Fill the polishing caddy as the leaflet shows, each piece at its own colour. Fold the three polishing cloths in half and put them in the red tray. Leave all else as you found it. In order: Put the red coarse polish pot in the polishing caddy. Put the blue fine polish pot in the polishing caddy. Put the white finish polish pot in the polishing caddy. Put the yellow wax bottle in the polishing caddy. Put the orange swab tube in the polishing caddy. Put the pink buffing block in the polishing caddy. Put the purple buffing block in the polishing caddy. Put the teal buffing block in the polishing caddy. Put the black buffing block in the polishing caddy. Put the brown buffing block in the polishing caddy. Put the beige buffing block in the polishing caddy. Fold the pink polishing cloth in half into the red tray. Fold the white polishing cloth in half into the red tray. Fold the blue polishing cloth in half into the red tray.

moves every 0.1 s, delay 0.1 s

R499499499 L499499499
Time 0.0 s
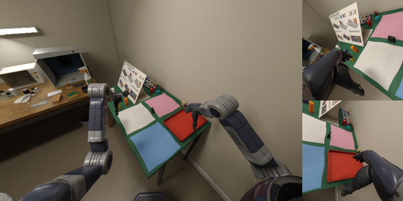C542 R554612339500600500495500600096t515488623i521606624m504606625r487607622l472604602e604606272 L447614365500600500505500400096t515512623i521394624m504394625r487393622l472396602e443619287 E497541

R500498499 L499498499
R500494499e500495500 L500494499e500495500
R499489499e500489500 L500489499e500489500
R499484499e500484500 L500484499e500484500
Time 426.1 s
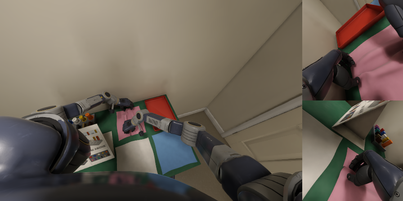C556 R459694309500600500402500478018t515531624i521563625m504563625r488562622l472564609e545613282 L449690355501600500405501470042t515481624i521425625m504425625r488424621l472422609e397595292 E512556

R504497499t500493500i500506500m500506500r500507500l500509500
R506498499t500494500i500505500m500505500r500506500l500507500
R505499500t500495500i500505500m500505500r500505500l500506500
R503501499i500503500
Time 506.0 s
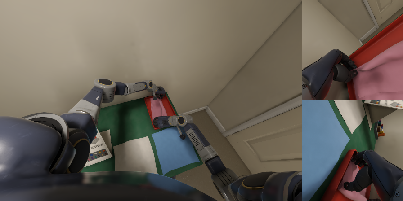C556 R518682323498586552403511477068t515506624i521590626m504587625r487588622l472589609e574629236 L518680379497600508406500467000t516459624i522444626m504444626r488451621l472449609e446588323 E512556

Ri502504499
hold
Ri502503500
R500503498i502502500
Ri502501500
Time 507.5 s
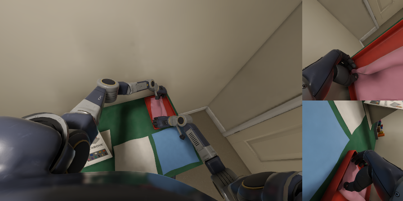C556 R518682323498586551403511477067t514506624i521589625m504587625r487588622l472588609e574629236 L521678380497600508406500467019t515471624i521437625m504437625r488436621l473435609e449588324 E512556

Ri502498500 L502492499i500499500l500498500
L501491498t500501500i500498500m500498500r500498500l500498500
L501491498r500499500
Ri502498500 L501491497r500499500
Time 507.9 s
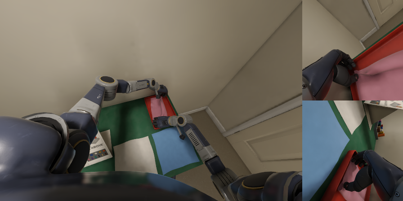C556 R518682323498586551403511477067t514506624i521589625m504587625r487588622l472588609e574629236 L522675380497600508406500467022t515471624i521435625m504435625r488434621l473432609e448586325 E512556

L500491497t500501500
Ri502497500 L499491497m500499500r500499500l500499500
Ri502497501 L499492497
L500492497t500501500i500499500l500499500
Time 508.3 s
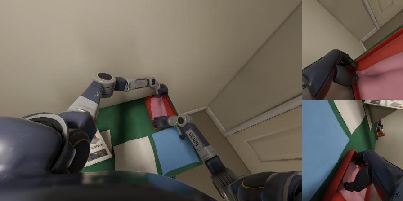C556 R518682323498586551403511477067t514506624i521588625m504587625r487588622l472588609e574629236 L522671379497600508406500467023t515472624i521434625m504434625r488433621l473431609e446581326 E512556

L500492497
L499494497t500501500m500499500r500499500l500499500
Ri501497500 L498495498
L499494498t500501500
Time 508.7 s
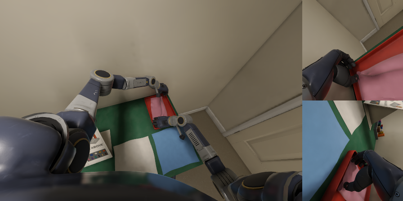C556 R518682323497586551403511477067t514506624i521588626m504587625r487588622l472588609e574629236 L522669378497600508406500467025t515473624i521433625m504433625r488433621l472431609e445579327 E512556

L499494497
L499496497
L500498498
hold
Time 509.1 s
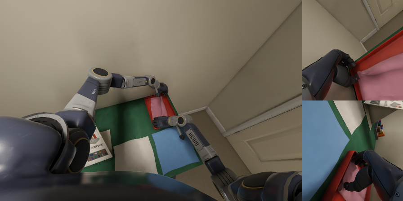C556 R518682323497586551403511477067t514506624i521588625m504587625r487588622l472588609e574629236 L522667377497600508406500467026t514474624i521433625m504433625r488432621l472430609e444577327 E512556

Ri502497500
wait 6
R502503501
R501503502i501497501
R501502502 L500500499
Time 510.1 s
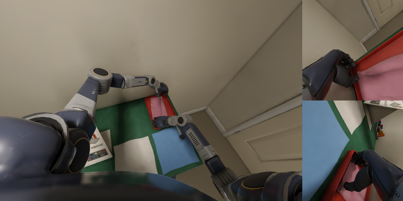C556 R517682323497586551403511477066t514506624i522587625m504587625r487588622l472588609e575629237 L522667377497600508406500467026t514474624i521433625m504433625r488432621l472430609e444577327 E512556

R502502502
R501502502
R501502502i501499500
R501502503
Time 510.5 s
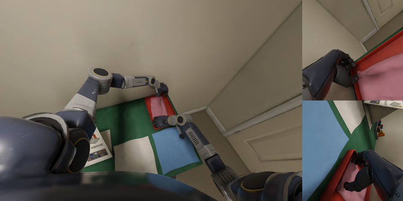C556 R517682324497586551403511477066t514506624i522586626m504587625r487588622l472588609e575629238 L522667377497600508406500467026t514474624i521433625m504433625r488432621l472430609e444577327 E512556

R501501502
R500501501i500501500
hold
hold
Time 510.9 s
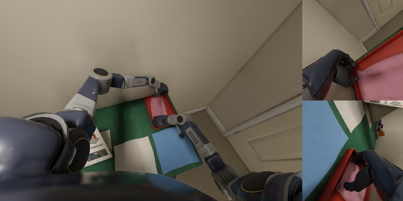C556 R517682325498586551403511477066t514506624i522586626m504587625r487588622l472588609e575628239 L522667377497600508406500467026t514474624i521433625m504433625r488432621l472430609e444577327 E512556

R501495499500500499500t501501500
R502488499499500499500t501505500i500497500m500496500r500496500l500498500
R503481500495499500500t501507500i499498500m500499500r500494500l500495500
R504477499491498500500t501517499i499492499m500496499r500494500l500496499
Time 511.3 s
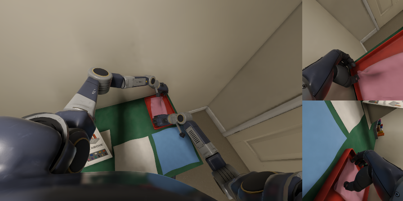C556 R518678325498587550404512476062t515508624i522585626m504586625r487586622l473586610e576628239 L522667377497600508406500467026t514474624i521433625m504433625r488432621l472430609e444577327 E512556

R504475497489499500500t500505500i500496500m500495500r500495500
R504474495487499500500t499504500i500495500m500491500r500495500l499496498
R505474492487500500500t499502500i500495500m500490500r500495500l500498499
R506475488488501500500t499503500i500495500m500493500r500495500l500495500
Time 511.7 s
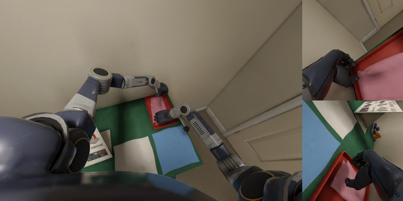C556 R520666322498595531404506473045t515518624i521578625m504577625r487578622l472580609e583623251 L522667377497600508406500467026t514474624i521433625m504433625r488432621l472430609e444577327 E512556

R506479485489500500500i500495500m500495500r500495500l500494500
R506482485491500500500t500503500i500495500m500496500r500495500
R506486486492501501500i500495500m500496500r500494500l500495500
R505489488493501501500t500503500i500495500m500496500l500496500
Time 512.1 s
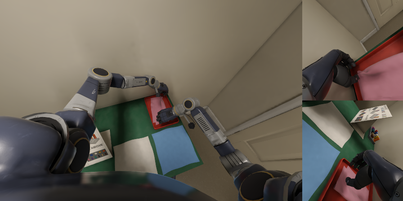C556 R522659316497598519404503473036t515521624i521572625m504572625r487573622l472574609e585621253 L522667377497600508406500467026t514474624i521433625m504433625r488432621l472430609e443577327 E512556

R503494492496500500500t500503500
Rt500503500
Rt501506499i500496499m500499500
Rt501515497i500491498m500496499
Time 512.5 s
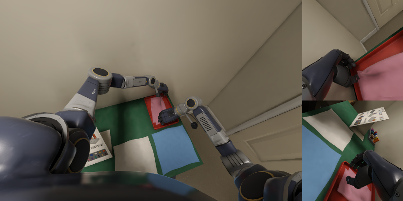C556 R523657314497599514404501473029t515524624i521568625m504568625r487569622l472571609e586621252 L522667377497600508406500467026t514474624i521433625m504433625r488432621l472430609e443577327 E512556

Rt500501500i500499500m500499500
Rt499496502i500503501m500501501 B494498500
Rt499492502i500506501 B483494500
B472491500
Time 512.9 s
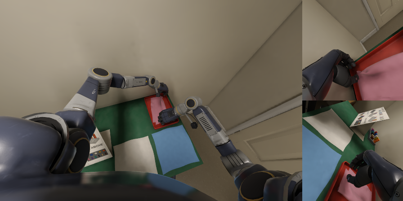C557 R523657313497599513404501473025t515527624i521567625m504568625r487569622l472571609e586621252 L522668376497600508406500467026t514474624i521433625m504433625r488432621l472430609e444577326 E512556

B462487500
B452484500
B445482500
B442481499
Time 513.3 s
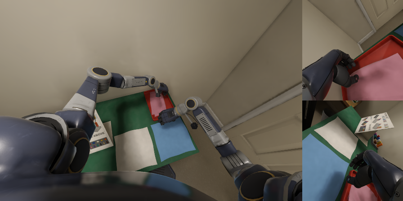C556 R523657313497599514404501473028t515525624i521569625m504568626r487569622l472571609e586621252 L521667377497600508406500467026t514474624i521433625m504433625r488432621l472430609e443576327 E512556

B440480499
B440480500
B443481500
B449483500
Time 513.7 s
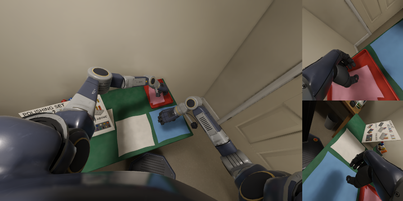C556 R523657314497599514404501473028t515525624i521569625m504568626r487569622l472571609e586621253 L522667377497600508406500467026t514474624i521433625m504433625r488432621l472430609e443577328 E512556

B456486500
B465489500
B475492500
B487495500
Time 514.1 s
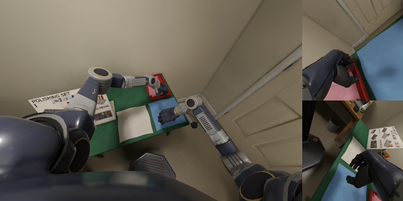C556 R523657315497599514404501473028t515525624i521569625m504568626r487569622l472571609e586621255 L522667378497600508406500467026t514474624i521433625m504433625r488432621l472430609e444577329 E512556

hold
hold
hold
hold
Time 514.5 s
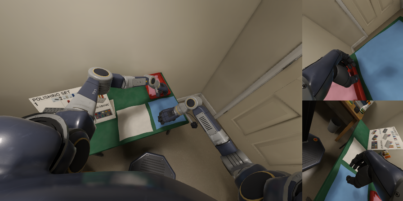C556 R523657314497599514404501473028t515525624i521569625m504568626r487569622l472571609e586621252 L522668377497600508406500467026t514474624i521433625m504433625r488432621l472430609e444577326 E512556

hold
hold
hold
hold
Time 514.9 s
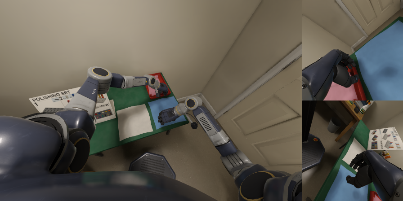C556 R523657314497599514404501473028t515525624i521569625m504568626r487569622l472571609e586621253 L522667377497600508406500467026t514474624i521433625m504433625r488432621l472430609e443577327 E512556

hold
hold
R491500498499500500500 L490499494
R482501498498500500500 L479499490499500500500
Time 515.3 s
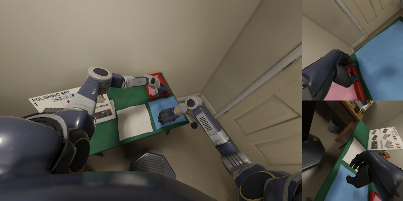C556 R522657314497599513404500473028t515525624i521569625m504568626r487569622l472571609e585621253 L520667376497600508406500467026t514474624i521433625m504433625r488432621l472430609e442576327 E512556

R477502499498500499500 L473498489499499499500
R475504500498501499500r500499500 L471499488499499499500
R472505500497501499500 L469500487498500499500
R470506498496500499500 L466500485498500500500i500499500l500499500
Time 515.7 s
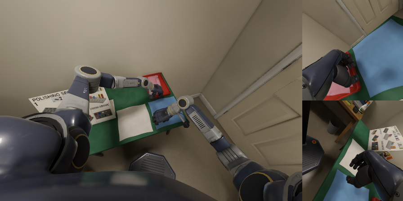C556 R513659314498600510404501474028t515525624i521569625m504568626r487569622l472571609e584621258 L510667372498600507406500466026t514474624i521433625m504433625r488432621l472430609e433574326 E512556

R468507497497500500500 L462499484498499500500
R466509497497501500500t500501500i500499500 L459499483497499499500
R465511495496501499500 L458500482497500499500
R464512494496501499500 L458500482497500499500
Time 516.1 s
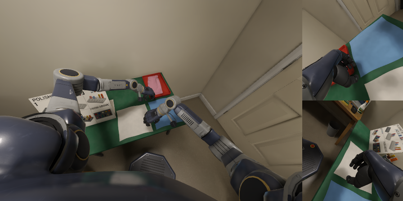C556 R496663312500600502403501474028t515525624i521568625m504568626r487568622l472571609e575619268 L490667364499600503406500465026t514474624i521432625m504433625r488432621l472430609e413573318 E512556

R466512494498500500500e483496516 L458501483
R468513493e484497513 L461502484498499500500
R472515492 L465506486
R475515493 L468510487
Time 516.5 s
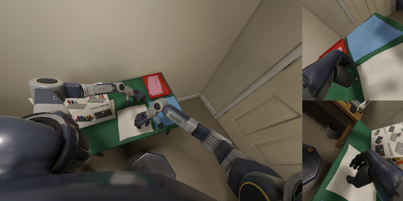C556 R484668310501600500403501474027t515526624i521568625m504568626r487568622l472571609e570618273 L475668359500600500407500464026t514474624i521432625m504433625r488432621l472430609e402574310 E512556

R478514493 L472513488
R480513494 L475514490
R483512494 L478514491
R486510495 L482512492
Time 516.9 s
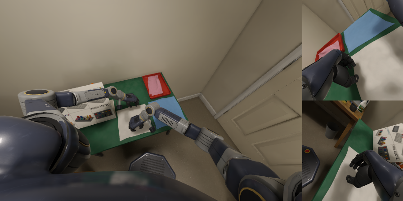C556 R474675308501600500403501474027t515526624i521568625m504568626r487568622l472571609e563618276 L462674354500600500407500464026t514474624i521432625m504433625r488432621l472430609e395579300 E512556

R492506496 L490507495500500500500
L497502498
hold
hold
